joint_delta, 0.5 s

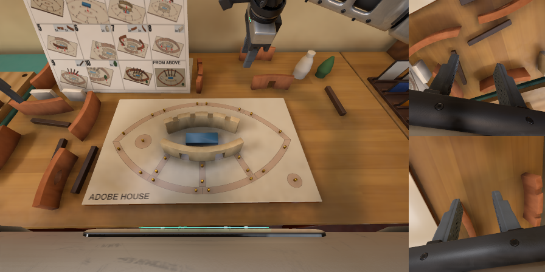R joints 89 30 -83 85 -102 86 -36, 553 -122 100, 26 5 -96, 97 1 26, 42. L joints 103 88 -80 125 -76 108 -85, 300 360 166, 0 0 -100, -82 57 0, 50. Torso joints 316. Base. Head 0 58. Camera 109 0 374, 53 0 -85, 0 -100 0

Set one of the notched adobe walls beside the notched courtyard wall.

R482411488194459395296500 B500500500
